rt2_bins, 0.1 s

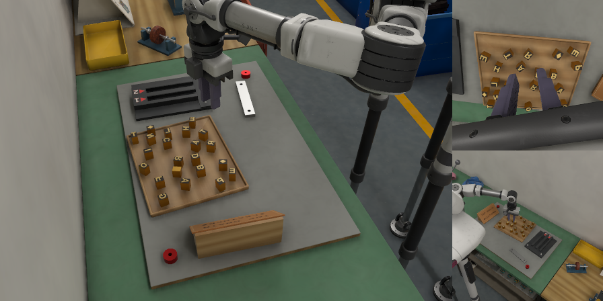R 660 -14 170, 0 0 -100, -39 92 0, 27. Base. Camera 822 780 772, -17 -71 -68, -96 26 -3

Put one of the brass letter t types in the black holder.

0 130 123 115 128 128 138 193 128 128 128
